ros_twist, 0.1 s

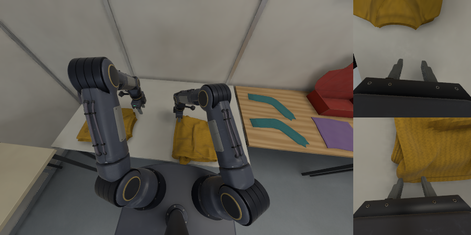R 541 35 48, 0 0 -100, -100 1 0, 45. L 511 291 159, 0 0 -100, 100 -1 0, 45. Base. Head 6 56. Camera 45 8 795, 55 5 -83, 10 -100 0

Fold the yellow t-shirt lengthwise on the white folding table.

right_twist: {linear: {x: 0.010, y: 0.011, z: -0.065}, angular: {x: 0.00, y: 0.00, z: 0.00}}
right_gripper: {position: 0.045}
left_twist: {linear: {x: 0.000, y: 0.000, z: 0.000}, angular: {x: 0.00, y: 0.00, z: 0.00}}
left_gripper: {position: 0.045}
cmd_vel: {linear: {x: 0.000, y: 0.000}, angular: {z: 0.00}}
head: {pan: 0.00, tilt: 0.00}
